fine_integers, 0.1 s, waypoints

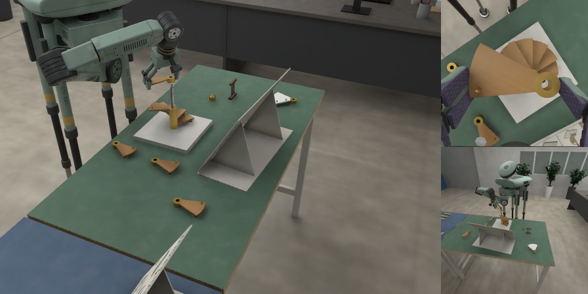R 453 121 236, -37 3 -93, 8 100 0, 104. Base. Camera 1691 -551 947, -65 49 -58, 60 80 1
45302,12114,23632,-1045,-27640,-190,10411,0,0,0

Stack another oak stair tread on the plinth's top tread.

45251,12260,23623,-1113,-27552,-236,9300,65,-17,-6
